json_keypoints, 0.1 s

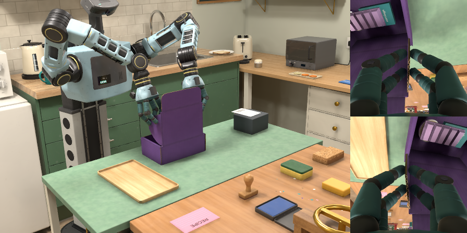R 491 -119 172, 34 -1 -94, 5 100 0, 2, tips 19 -11 132, 19 8 131, -19 9 131, -19 -9 131. L 538 85 174, 31 -14 -94, 41 91 0, 3, tips 19 9 131, 19 -10 131, -19 -10 131, -19 9 132. Base. Camera 1486 -1147 653, -62 72 -31, 76 65 -4
{"right": {"points": [450.1, -117.8, 285.1, 490.0, -130.7, 172.1, 491.0, -108.3, 172.1], "thumb": [18.7, -11.1, 131.6], "index": [18.6, 7.5, 131.0], "middle": [-18.6, 9.4, 130.8], "ring": [-18.6, -9.5, 131.1]}, "left": {"points": [500.7, 101.9, 286.2, 543.1, 95.3, 173.5, 533.8, 74.5, 173.5], "thumb": [18.6, 9.0, 130.9], "index": [18.6, -10.0, 130.9], "middle": [-18.6, -10.2, 131.2], "ring": [-18.6, 8.5, 131.7]}, "base": [0.0, 0.0, 0.000]}

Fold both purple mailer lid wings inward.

{"right": {"points": [451.3, -133.6, 285.6, 495.1, -149.9, 172.6, 487.0, -103.3, 172.6], "thumb": [18.7, -24.1, 130.6], "index": [18.6, 22.5, 131.0], "middle": [-18.6, 21.4, 130.8], "ring": [-18.6, -22.5, 131.1]}, "left": {"points": [509.4, 117.5, 286.7, 556.5, 111.4, 174.0, 528.5, 74.0, 174.0], "thumb": [18.6, 24.0, 130.9], "index": [18.6, -22.0, 130.9], "middle": [-18.6, -23.2, 131.2], "ring": [-18.6, 24.5, 130.7]}, "base": [-0.1, 0.1, 0.000]}
